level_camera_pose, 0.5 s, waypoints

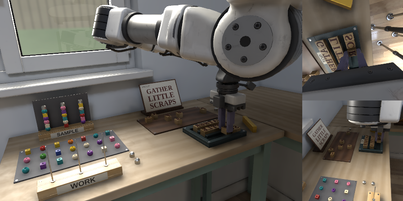R 234 302 682, 0 100 0, 44 0 -90, 25. Base. Camera 336, -2 27 96, 100 6 0
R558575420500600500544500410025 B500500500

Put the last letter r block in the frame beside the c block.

R559578421499600500544500410014 B499500500
